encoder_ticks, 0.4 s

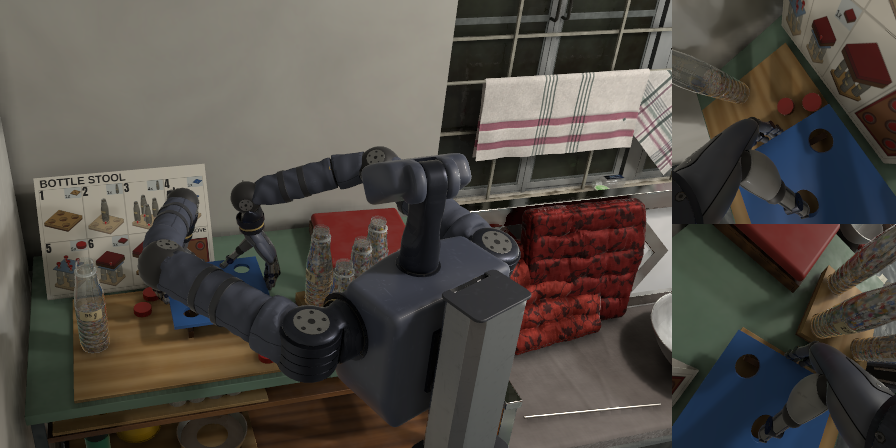R joints 104 -1 -122 62 117 -78 171, 596 17 106, 22 43 -88, -39 -79 -48, 96, tips 15 -12 123, 21 107 124, 4 109 125, -12 108 121, -28 104 102. L joints 96 23 -106 63 93 -83 113, 647 153 106, -14 -46 -88, -26 -84 48, 96, tips 15 12 123, 21 -107 123, 4 -109 124, -13 -108 121, -28 -105 102. Torso joints 652. Base. Camera -759 875 1255, 65 -54 -53, -62 -79 5
3234,2042,665,2758,3381,1155,3993,96,15,-12,123,21,107,124,4,109,125,-12,108,121,-28,104,102,3136,2305,842,2764,3107,1100,3329,96,15,12,123,21,-107,123,4,-109,124,-13,-108,121,-28,-105,102,652,0,0,2048

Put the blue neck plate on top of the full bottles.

3239,2044,674,2763,3385,1164,4000,89,15,-12,123,21,97,127,4,92,127,-12,97,124,-28,104,102,3138,2302,850,2768,3120,1097,3333,89,15,12,123,21,-96,126,4,-93,127,-13,-97,124,-28,-104,102,652,0,0,2048
